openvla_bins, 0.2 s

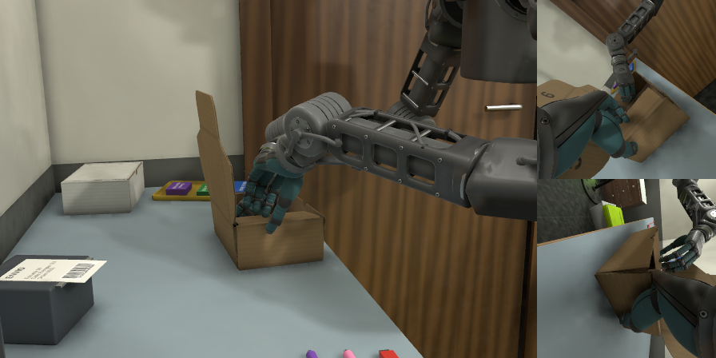R -54 83 1164, -65 76 5, 22 25 -95, 3, tips 13 36 124, 21 54 123, 4 55 123, -12 55 121. L -1 63 957, -32 90 31, 21 39 -90, 43, tips 16 -24 125, 20 -78 125, 4 -85 125, -12 -93 121. Base. Camera 349, -2 -98 -21

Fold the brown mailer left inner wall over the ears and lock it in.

128 128 128 128 128 128 0 128 128 128 128 128 128 128 128 128 128 128 128 126 136 132 112 123 129 168 128 122 128 128 131 128 129 134 128 128 134 128 128 128 128
